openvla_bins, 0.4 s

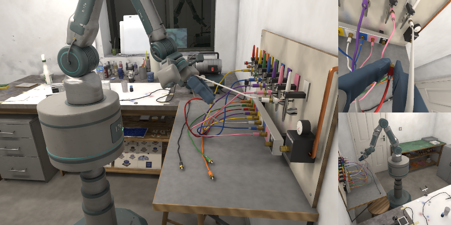R 140 -47 850, 64 74 -21, -44 13 -89, 12. Base. Camera 1363, -4 -92 -38

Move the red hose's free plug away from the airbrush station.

131 130 127 128 128 128 24 128 128 128
